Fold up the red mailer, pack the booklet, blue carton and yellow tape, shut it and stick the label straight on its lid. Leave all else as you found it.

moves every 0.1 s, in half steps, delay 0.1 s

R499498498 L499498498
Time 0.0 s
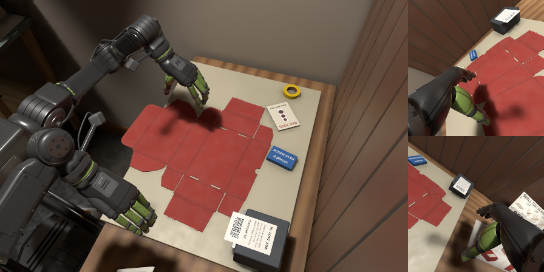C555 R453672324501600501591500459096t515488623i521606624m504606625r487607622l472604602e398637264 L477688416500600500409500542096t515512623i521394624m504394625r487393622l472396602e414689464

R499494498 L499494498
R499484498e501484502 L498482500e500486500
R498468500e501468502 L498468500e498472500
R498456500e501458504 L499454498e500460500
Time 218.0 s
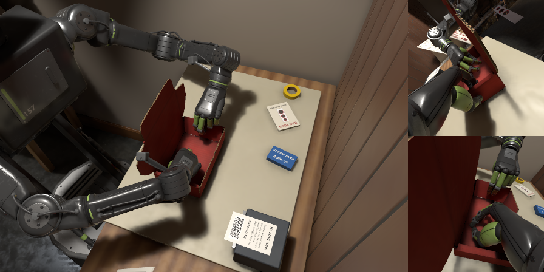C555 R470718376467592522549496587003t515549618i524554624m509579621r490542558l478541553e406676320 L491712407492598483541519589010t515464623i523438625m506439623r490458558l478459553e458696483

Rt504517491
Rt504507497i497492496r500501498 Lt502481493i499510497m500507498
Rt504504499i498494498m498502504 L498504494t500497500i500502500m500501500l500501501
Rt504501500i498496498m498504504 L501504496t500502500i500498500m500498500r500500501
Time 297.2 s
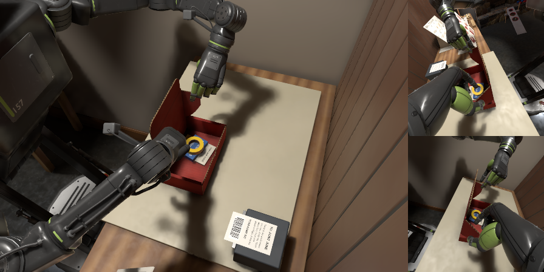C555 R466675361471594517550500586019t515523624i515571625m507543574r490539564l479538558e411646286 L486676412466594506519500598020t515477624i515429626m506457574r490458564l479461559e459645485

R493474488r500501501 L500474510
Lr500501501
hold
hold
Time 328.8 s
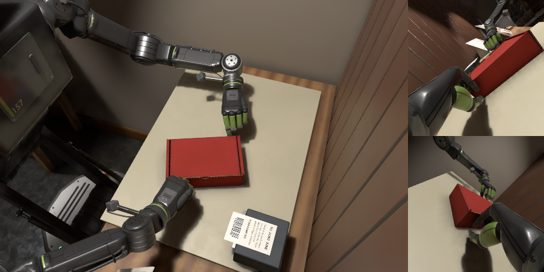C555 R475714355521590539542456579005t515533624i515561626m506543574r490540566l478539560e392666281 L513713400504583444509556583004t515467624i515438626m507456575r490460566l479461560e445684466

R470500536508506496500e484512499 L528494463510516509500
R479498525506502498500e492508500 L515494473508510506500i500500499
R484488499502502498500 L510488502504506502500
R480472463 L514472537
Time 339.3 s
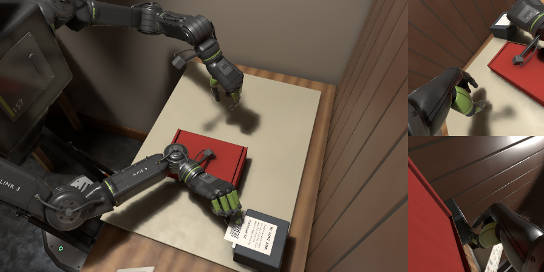C555 R512701328538555425563426478003t515532624i516557626m506543574r490540566l479539559e413681327 L507689412500600499421501562021t515479624i516428625m507456575r490460566l479461560e447669485

Rt499503501i500495500
Rt500504500i501496499
Rt500502500i500499499
Rt501506498i501493498r500500499
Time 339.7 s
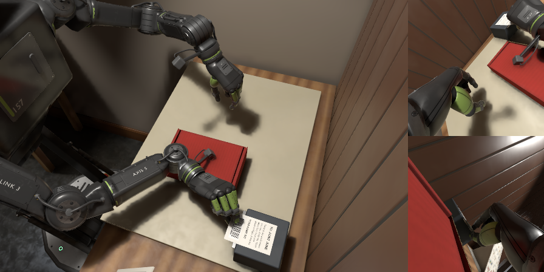C555 R512701328538555425563426478000t515535625i516553626m506543574r490540566l479539559e413681327 L507689413500600499421501562021t515479624i516428625m507456575r490460566l479461560e447669485

Rt501511496i502487496m500500497r500500497l500500498
Rt502515494i503483493l501500497
Rt501513495m500500497r500500497
Rt501514495i503483492m500500497r500500497l501501497
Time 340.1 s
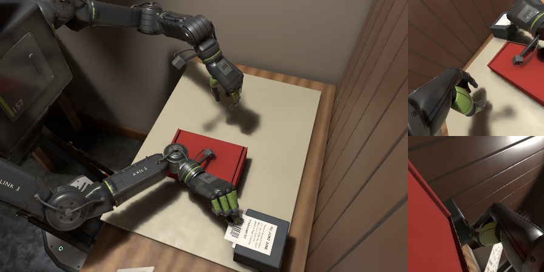C555 R512701328538554425563426478000t516538623i517552626m506543571r490540563l479539557e413681327 L507689412500600499421501562021t515479624i516428625m507456575r490460566l479461560e447669485

Rt501513495m500500497r500500497
Ri503483493m500500497r500500497l500500498
Rm500500497r500500497l500500498
R500492500
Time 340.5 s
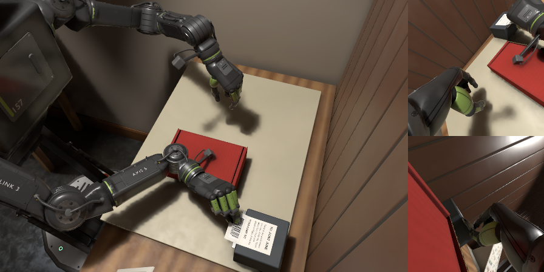C555 R512701328538554425563425478000t516539623i516552625m506543568r490540560l479539554e413681327 L507689412500600499421501562021t515479624i516428625m507456575r490460566l479461560e447669485

R502472494m500500497r500501498l500501498
R504458492
R506450492
R508450492t500507498i502490496m500501498r500501498l500501499
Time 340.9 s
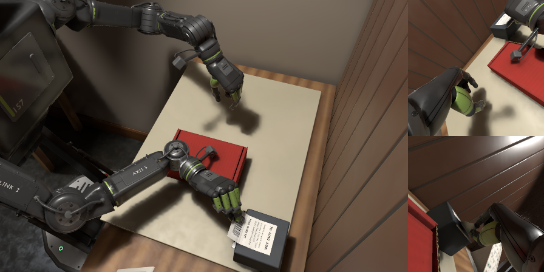C555 R513695327538555425563426478000t516539623i517550625m506543565r490541558l479540552e414680325 L508689412500600499421501562021t515479624i516428625m507456575r490460566l479461560e447669485

R508450494t500502500i501495498
R502440498m500501499r500501499l500501499
R490418502t501503499r499502500e511478481
R479418513500494500500e505482474
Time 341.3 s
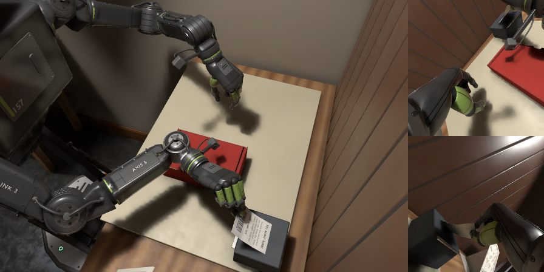C555 R514683326538555425563426478000t515538624i517550625m506545563r490542556l478542551e416677323 L507689413500600499421501562021t515479624i516428625m507456575r490460566l479461560e447669485

R475438521500484500500
R475466529500474500500t501505499i501494498
R476486535500468500500t501504499i500495498
R478498537500466500500i501495498
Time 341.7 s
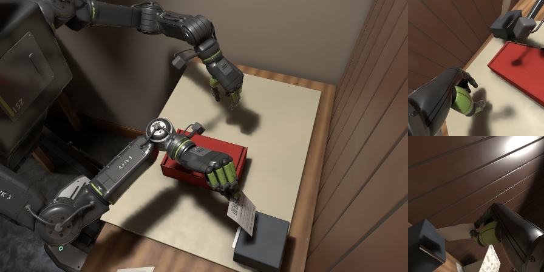C555 R510672332548555431566426487000t515538623i517550625m506545563r490543557l478542551e415675316 L507689412500600499421501562021t515479624i516428625m507456575r490460566l479461560e447669485

R480502537500464500500
R480504539502464500500
R480502537502464500500t502505498i501494498e478500461
R480502537500462500500i500495498e480494459
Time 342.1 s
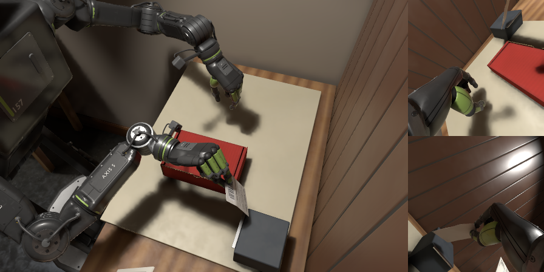C555 R507673341564555447567426504000t515538623i517550625m506545563r490543557l478542551e409678309 L507689412500600499421501562021t515479624i516428625m507456575r490460566l479461560e447669485

R480502537500464500500i501494498e480494463
R480502537502464500500i501494498
R480502537502464500500t502504499i501495498
R482502537502464500500t502505499i501494498
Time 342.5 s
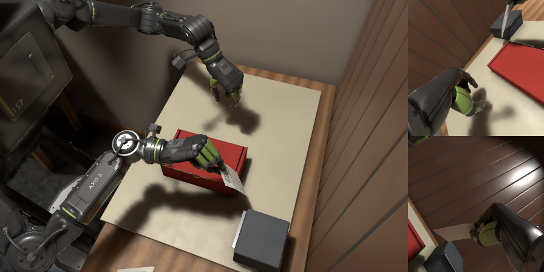C555 R503673350576555466563426522000t516538623i517550625m506545563r490543557l478542551e404677301 L507689412500600499421501562021t515479624i516428625m507456575r490460566l479461560e447669485

R482500537500464500500t501504499i500495498
R482500535500464500500t502506498i501494497
R482502535500462500500t501508498i501492497
R482502537502462500500t502506498i501494498r500500499e495478472
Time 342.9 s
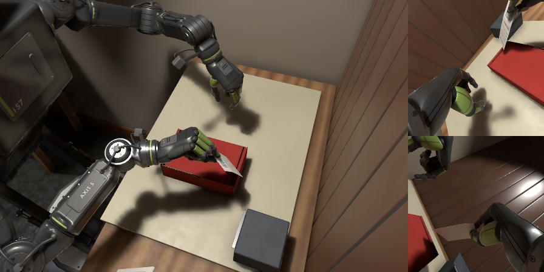C555 R500674358582555484556426537000t516538623i517549625m506545563r490543557l478542551e401675295 L507689412500600499421501562021t515479624i516428625m507456575r490460566l479461560e447669485

R484500537502464500500t502507498i502492497e499476476
R484500537500464502500t502509497i502490496e499480482
R484502535500464502500t502511496i502488495e499482486
R484502535502464500500t501506498i500494497e501484488
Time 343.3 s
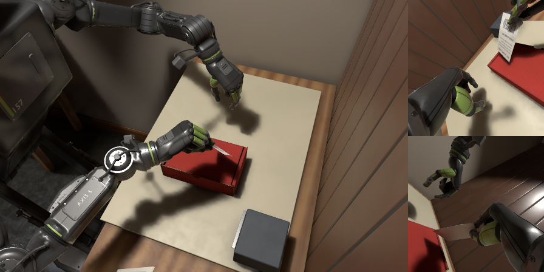C555 R497675369583555510543426552000t516539623i518549625m506545563r490543556l478542551e400671290 L507689412500600499421501562021t515479624i516428625m507456575r490460566l479461560e447669485

R484500535502464500500t501505499i500495498
R484502535500464500500t501504499
R486502535500464500500t502504499
R487500529502470500500i501495498
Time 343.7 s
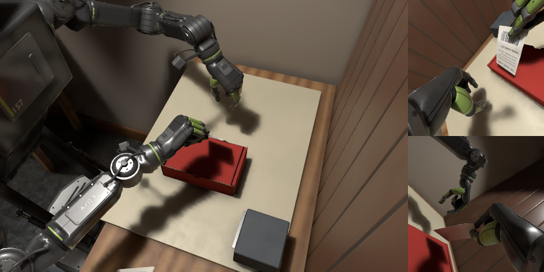C555 R494675376578555529529426561000t516539623i517550625m506545563r490543556l478542551e401667288 L507689412500600499421501562021t515479624i516428625m507456575r490460566l479461560e447669485

hold
R496496502
R496496498500500500500
hold
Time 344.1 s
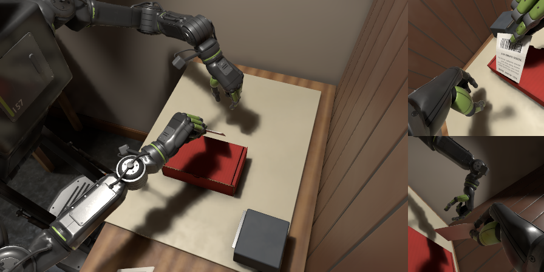C555 R493676381574555540521426563000t516539624i517550625m506545563r490543556l478542551e402666289 L507689412500600499421501562021t515479624i516428625m507456575r490460566l479461560e447669485

R498498498
R498510498
R494530496
R491540488
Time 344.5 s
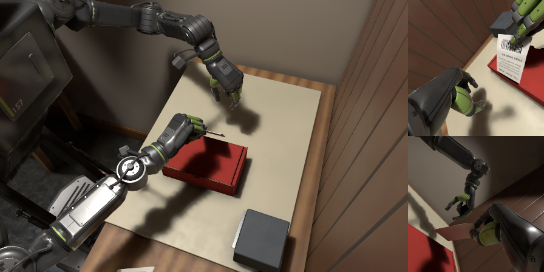C555 R493677380574555539521426564000t516539624i517550625m506545563r490543556l478542551e402667289 L507689412500600499421501562021t515479624i516428625m507456575r490460566l479461560e447669485

R489540477
R486534467500498500500
R484532465
R486534467i501494498m500500501r500500501l500500501
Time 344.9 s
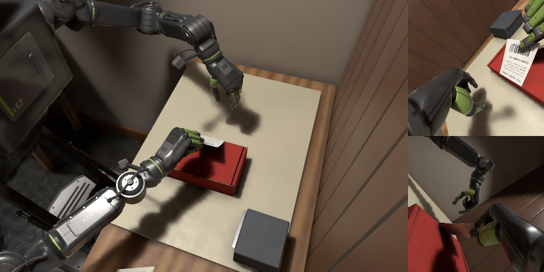C555 R491686375573555540521426564000t516539624i517550625m506545563r490543556l478542551e396674289 L507689412500600499421501562021t515479624i516428625m507456575r490460566l479461560e447669485

R488538469
R491528476 L498498500
R494512490
Rt502505498
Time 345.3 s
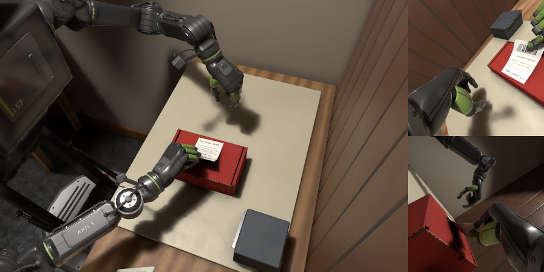C555 R489693370573555540521426564000t516538624i517550625m506545564r490543557l478542552e389679289 L507689412500600499421501562021t515479624i516428625m507456575r490460566l479461560e447669485

R498498500
hold
R496502498500502500500 L491502486
R492512496500506500500 L478508463502498500500
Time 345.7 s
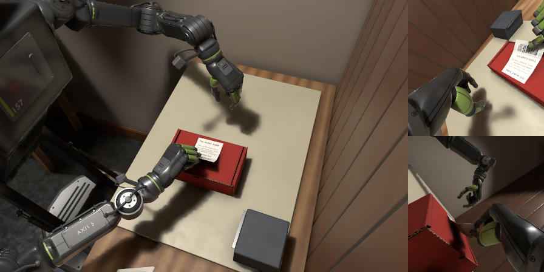C555 R489693370573555540521426564000t516538623i517550625m506545564r490543557l478542552e389679289 L507689413500600499421501562021t515479624i516428625m507456575r490460566l479461560e447669485

R490518495 L469514443
R492522492 L467514438500498500500
R496522492 L467516440
R496524496 L467516442500498500500
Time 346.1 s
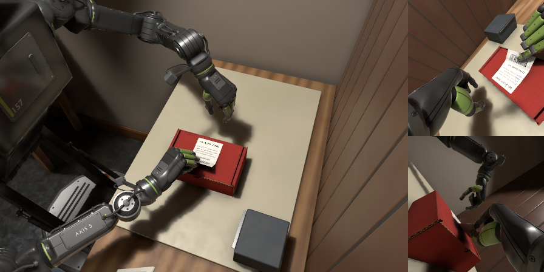C555 R487698368574555538523426563000t516538623i517550625m506545564r490543557l478542552e386682291 L501692401500600500420500560021t515479624i516428625m507456575r490460566l479461560e449672479

R498518498 L469518443
L475522445
Rt501507498i501493498m500500499r500500499 L482526455
Rt501506499i501495499l501500499 L489530475
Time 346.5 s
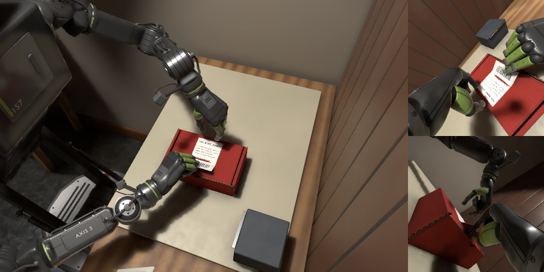C555 R487701368574555538523426563000t516538623i517550625m506545564r490543557l478542552e384685293 L496697389500600500420500560021t515479624i516428625m507456575r490460566l479461560e450677470

Rt501507498i501493497 L494526490
Rt501509497i501491496
Rt501512496i501490496
Rt502515495
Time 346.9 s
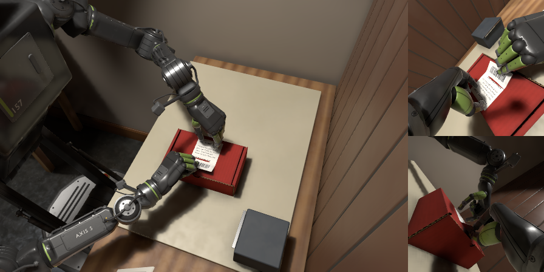C555 R487701368574555538523426563000t516537624i517548624m506545563r490543556l478542551e384685293 L495702387500600500420500560021t515479624i516428625m507456575r490460566l479461560e448680468

Rt502517494i502490496
Rt502517493i502489495
L500498502
hold
L500498502
hold
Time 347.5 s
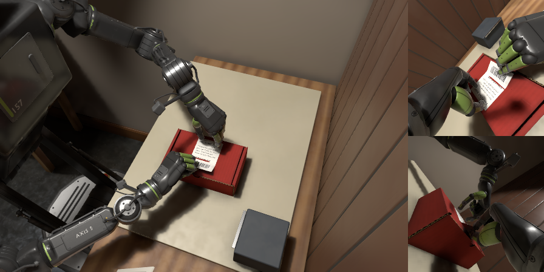C555 R487701368574555538523426563000t517537624i519548624m506545563r490543556l478542551e384685293 L495702387500600500420500560021t515479624i516428625m507456575r490460566l479461560e448680468

hold
hold
L498500500
L498504500
L498508500
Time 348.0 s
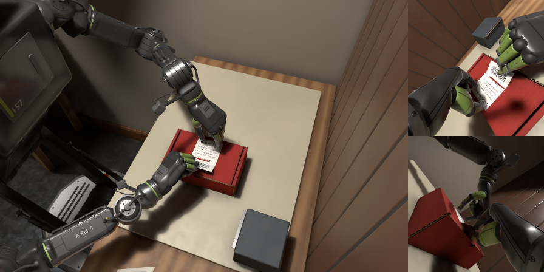C555 R487701368574555538523426563000t517537624i519547624m506545563r490543556l478542551e384685293 L495702387500600500420500560021t515479624i516428625m507456575r490460566l479461560e448680468

L498508500
L498508500
L498508500
L498510500
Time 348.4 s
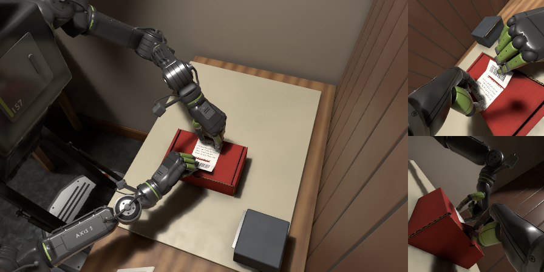C555 R487701368574555538523426563000t517537624i519547624m506545563r490543556l478542551e384685293 L495703387500600500420500560022t515479624i516428625m507456575r490460566l479461560e448680468

hold
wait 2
Rt501509497i500494498
Rt499500500i500501500 Lt500499501
Rt500498500i500502501
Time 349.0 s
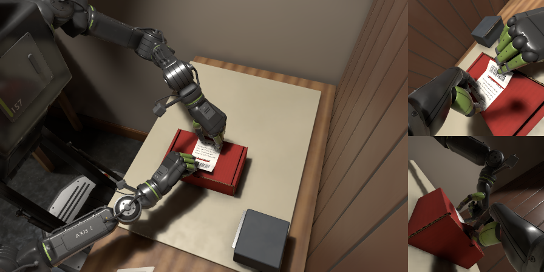C555 R487701368574555538523426563000t517537624i519548624m506545563r490543556l478542551e384685293 L495703387500600500420500560022t515479624i516428625m507456575r490460566l479461560e448680468

Rt500496500i500504501
Rt500490500i499514502m500499503r500499502l500499501 L498508502
Rt499485500i497524501m500500506r500498504l501497503
Rt499484500i497520501m500500506r500499503l500498505 Lt500499500
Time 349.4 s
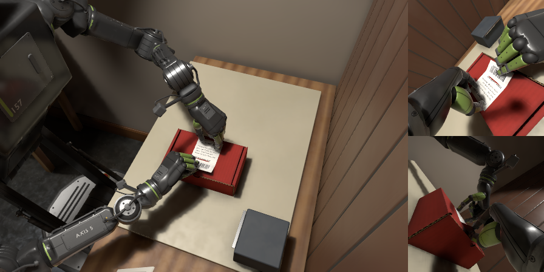C555 R487701368574555538523426563000t516534623i519550625m506544564r490542557l478541551e384685293 L495703387499600500420500560022t515479625i516428625m507456575r490460566l479461560e448680468

Rt499483501i498507498m500500506r500499506
Rt499484501m500500502r500499505l500500502
Rt499484502i499497499m500500502r500499505l501500502 Lt499499500
R495504488t499490503i499499500m500500502r500500502
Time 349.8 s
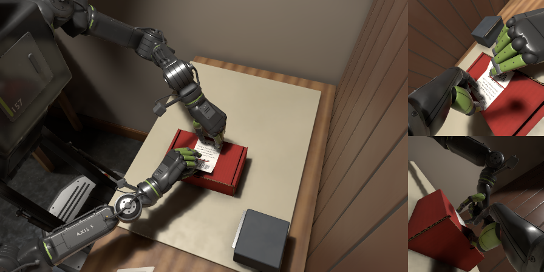C555 R487700369574555539522426563013t515528622i516567626m507544571r490540563l478539556e385685293 L495703387499600500420500560021t516478625i516428625m507456575r490460566l479461560e448680468

R493504476r500500502l500500502
R490502468m500500502l500500502
R488500463t499489502m500500502 Lt498500499
R488500465t498488502l501500502 Lt497502500
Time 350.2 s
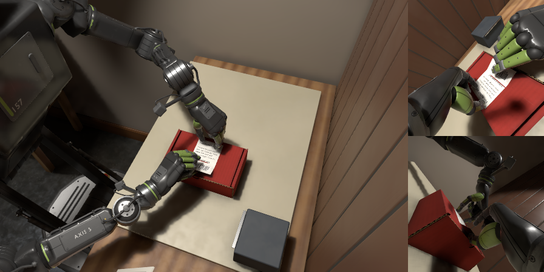C555 R486700366574555539522426563011t516529624i515566626m507544573r490540566l478539558e383684291 L495703387499600500420500560019t517476624i516428625m507456575r490460566l479461560e448680468

R488500465 Lt495504500
R486496461t497485501i500503499 L496508504i499499501
R483488449t498485501 Lt497504501
R481474445t500490500i500503500
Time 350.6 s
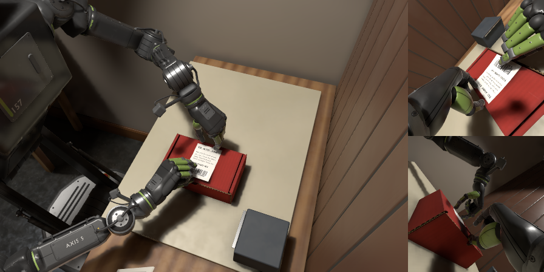C555 R484699359574555538523426563017t514523625i515567626m507544574r490540566l479539560e379683288 L495703386500600499420501560019t516476624i515428625m507456575r490460566l479461560e448680468

R481454445t501505499 L498510504t497504500
R482442453t502509499 Lt498505500
R486434461t501509499 Li499498500
R491446474 Li499497500
